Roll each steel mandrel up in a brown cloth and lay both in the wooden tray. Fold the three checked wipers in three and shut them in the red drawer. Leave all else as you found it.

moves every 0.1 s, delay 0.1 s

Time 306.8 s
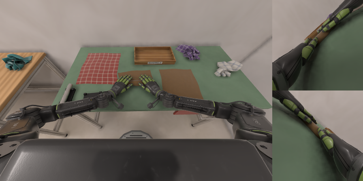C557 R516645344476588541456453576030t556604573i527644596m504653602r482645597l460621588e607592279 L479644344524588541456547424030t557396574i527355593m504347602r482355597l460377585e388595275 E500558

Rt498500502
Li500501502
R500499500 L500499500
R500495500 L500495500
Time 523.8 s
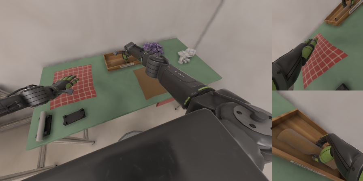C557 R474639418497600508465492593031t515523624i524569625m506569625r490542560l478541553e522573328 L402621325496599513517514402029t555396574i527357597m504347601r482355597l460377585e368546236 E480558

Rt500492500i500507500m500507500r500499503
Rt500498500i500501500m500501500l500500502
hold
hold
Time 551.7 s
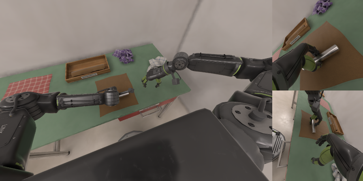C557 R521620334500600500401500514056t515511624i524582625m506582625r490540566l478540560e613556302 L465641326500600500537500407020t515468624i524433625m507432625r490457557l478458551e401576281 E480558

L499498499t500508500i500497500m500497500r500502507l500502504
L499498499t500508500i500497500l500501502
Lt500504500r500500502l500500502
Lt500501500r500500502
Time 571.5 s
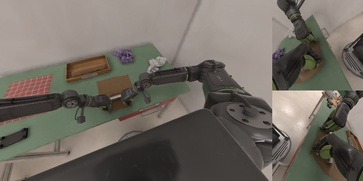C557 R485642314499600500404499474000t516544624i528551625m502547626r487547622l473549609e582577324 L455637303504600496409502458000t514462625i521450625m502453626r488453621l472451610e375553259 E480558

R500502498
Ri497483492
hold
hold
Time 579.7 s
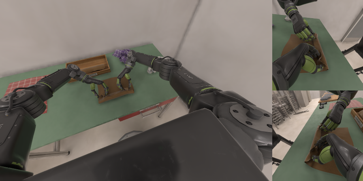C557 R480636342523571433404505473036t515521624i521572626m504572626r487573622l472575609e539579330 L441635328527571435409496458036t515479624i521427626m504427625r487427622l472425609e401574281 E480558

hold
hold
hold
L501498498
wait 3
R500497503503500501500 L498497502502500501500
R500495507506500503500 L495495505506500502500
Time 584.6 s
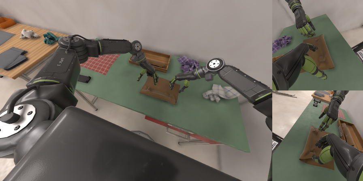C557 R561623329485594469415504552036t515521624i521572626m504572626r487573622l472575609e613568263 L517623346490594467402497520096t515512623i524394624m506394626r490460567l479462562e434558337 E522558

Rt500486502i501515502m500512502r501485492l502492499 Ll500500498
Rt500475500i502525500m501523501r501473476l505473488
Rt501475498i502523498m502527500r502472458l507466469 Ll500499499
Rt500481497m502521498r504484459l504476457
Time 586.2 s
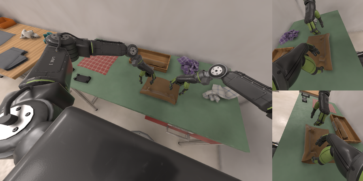C557 R560623327481595475431506572044t515517624i523575625m506577626r491540566l478539560e618566256 L516623344497595469400495495046t515484624i524423626m506423625r490460566l478461560e426555335 E522558

R499499494501515498500t500509500i500494500m500495500 L498499494502486501500t500491500i500506500m500510500e492487498
R498499494501515498500t500503500i500496500m500494500 L498499494502485501500t500492500i500506500m500505500e494484499
R498499494501515498500t500504500e502495497 L497499494502485501500t500497500i500503500m500502500e496483498
R497499494501515499500t500503499i500498499m500498499e504495493 L498499494501485500500e497484498
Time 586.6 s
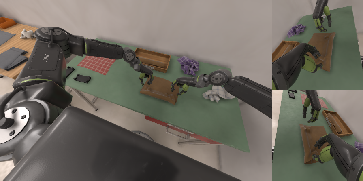C557 R560624325479596481449506586027t515525625i523566626m506568626r491540566l478539560e621564250 L515623343502596472404494473025t515474625i524433626m506434625r490460566l478461560e422550334 E522558

R496500493500515500500t501510498i500495499m500496498r499501498l500500498 L498500494500485500500t500495499i499503499m500503499r500500499l500500499e499487499
R495500494500515501500t500501500i500501500m500499500r499501500l501500500 L500499493499485499500t500499500i500501500m501500500r499500500
R494502496500515501500 L502502492499485499500t500499500e500499500
R493503496499515501500m500501501r500500501l500500501 L503503491499485500500i500499500l501500500e498509500
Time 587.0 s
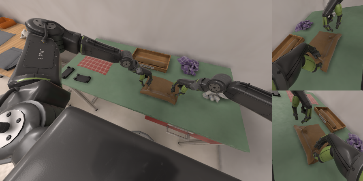C557 R558624323475596486470506595019t515531624i523564625m506565625r490540566l479539559e623561247 L515623340509596473412494452021t515471624i524436625m506435625r490460566l478461559e421543333 E522558

R491504496499515501500 L504503491499485500500e497514500
R490504497500514501500 L505503491499485499500m499500500r501500500
R489504498500513501500 L506504491499486499500
R489504497500513501500 L507504491499487499500
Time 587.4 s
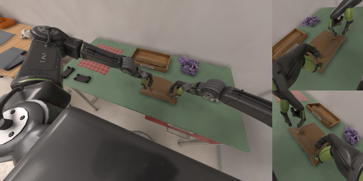C557 R554625323471595492491506599022t515528624i523566625m506565625r490540566l478539560e623564247 L517625337516595474425494434022t515471624i523435625m506434625r490460566l479461559e420548333 E522558

R490504498500512501500 L507504491499488500500
R490504498500511501500 L506504492499489500500
R490505498500510501500 L506504493500490500500
R492504498500509501500 L505503493500492499500
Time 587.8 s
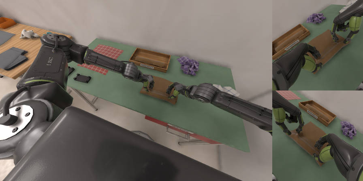C557 R549628322469595497508506599022t515528624i523566625m506565625r490540566l478539560e621569248 L520627334520595476438493422022t515471624i523435625m506434625r490460566l479461559e421555334 E522558

L503500495500495499500
R498499499
hold
hold
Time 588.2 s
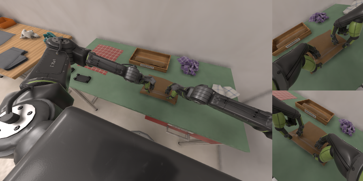C557 R548628322468595499514506599022t515528624i523566625m506565625r490540566l478539560e619572250 L522628333523595477443494418022t515471624i523435625m506434625r490460566l479461559e423558334 E522558

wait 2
R499501499 L500501498
R499503499 L500503498
R499505499 L500504498
R499506499 L500505498
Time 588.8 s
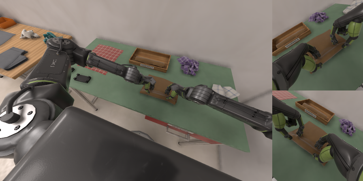C557 R548629322468595498514506599022t515528624i523566625m506565625r490540566l478539560e619572250 L522628332523595477443494418022t515471624i523435625m506434625r490460566l479461559e423559334 E522558

R499506499 L500505498
R500506499 L500506498
R500505499 L500506499
R500505499 L499505499
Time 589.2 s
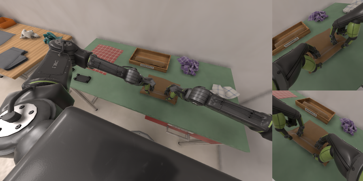C557 R548632322468595498514506599022t515528624i523566625m506565625r490540566l478539560e619574250 L522631332523595477443494418022t515471624i523435625m506434625r490460566l479461559e424560334 E522558

R500505499 L499504499
R500504499 L500504499
L500502499
hold
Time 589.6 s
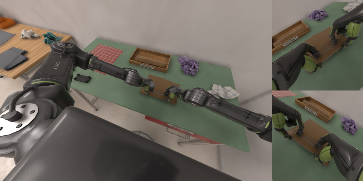C557 R548635322468595498514506599022t515528624i523566625m506565625r490540566l478539560e618575249 L522633332523595477443494418022t515471624i523435625m506434625r490460566l479461559e424562334 E522558

hold
R499499499
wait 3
R499499498 L499499498
R498498496 L499498496
R498497495 L498498495e501496501
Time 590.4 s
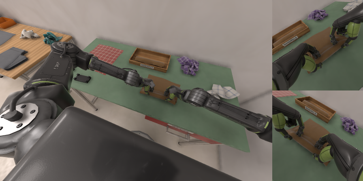C557 R548635322468595498514506599022t515528624i523566625m506565625r490540566l478539560e618575249 L522634332523595477443494418022t515471624i523435625m506434625r490460566l479461559e424562334 E522558

R498498495 L498498494e501496501
R498498494 L498498494m501501500e500499500
R497498494 L497498494
R497498493 L497498493
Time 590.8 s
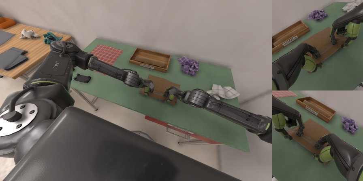C557 R547634320468595499514506599022t515528624i523566625m506565625r490540566l478539560e619575248 L521633330523595477443494418022t515471624i523435625m506435625r490460566l479461559e424561334 E522558

R497498493 L498498493m500500501
R497499493 L498499493
R497499494 L497499493
R497499494e501497501 L497499493
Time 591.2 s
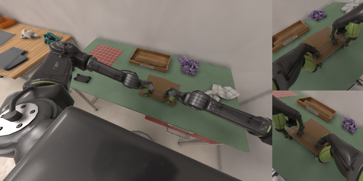C557 R546634318468595499514506599022t515528624i523566625m506565625r490540566l478539560e619576248 L520633327523595477443494418021t515471624i523435625m507435625r490460566l479461559e423562334 E522558

R498500494 L497499494m499499500
R498500494m500501500 L498499494
R497500494 L498499494
R498500494 L498500495
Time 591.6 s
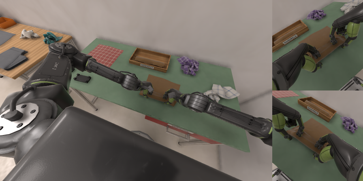C557 R545634316468595499514506599022t515528624i523566625m506565625r490540566l478539560e619575247 L519633325523595477443494418021t515471624i523435625m506435626r490460566l479461559e422563333 E522558

R498500495m500501501 L498500496
R499499497m500501501 L499499497
Lm501500500
hold
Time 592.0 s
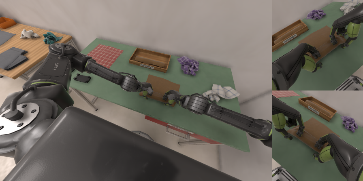C557 R544634314468595499514506599022t515528624i523566625m506565625r490540566l478539560e619576247 L519633323523595477443494418022t515471624i523435625m506434626r490460566l479461559e422563333 E522558

hold
hold
hold
hold
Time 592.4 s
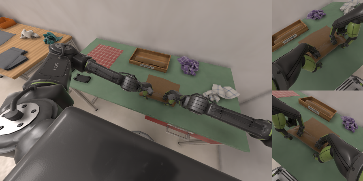C557 R544634314468595498514506599023t515528624i523566625m506566626r490540566l478539560e619576247 L519633323523595477443494418022t515471624i523435625m507434626r490460566l479461559e422563333 E522558

L500500500
hold
L500499499
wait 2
R499494499 L499494499
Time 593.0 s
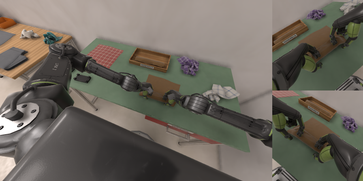C557 R544634314468595498514506599023t515528624i523566625m506566626r490540566l478539560e619576247 L519633324523595477443494418022t515471624i523435625m507435626r490460566l479461559e422563333 E522558

R499490499 L499490499
R500490500498500500500 L499490500498500501500
R501493502495500501500m500499500 L500493502495500502500
R503496506492500503500 L502496507492500503500
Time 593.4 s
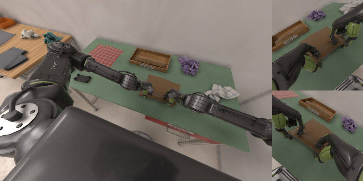C557 R544631314468595497514508599023t515528624i523566625m506566626r490540566l478539560e620574247 L518630324522594476443492418022t515471624i523435625m507435626r490460566l479461559e421561333 E522558

R505498510490500505500 L504498511490500504500
R505499513489500505500 L505499513489500505500e513484506
R505499514488500505500 L506499513488500505500e515485506
R505500513488500504500 L505500513488500504500e516488505
